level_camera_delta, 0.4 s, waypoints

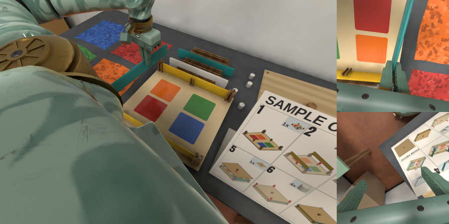R 498 170 -128, 0 100 0, -57 0 82, 110. L -82 354 449, -2 100 1, -78 -2 62, 5. Base. Head 55 58. Camera 507, 0 85 53, 100 0 0

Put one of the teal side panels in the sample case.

R500500500 L481521493499488500495
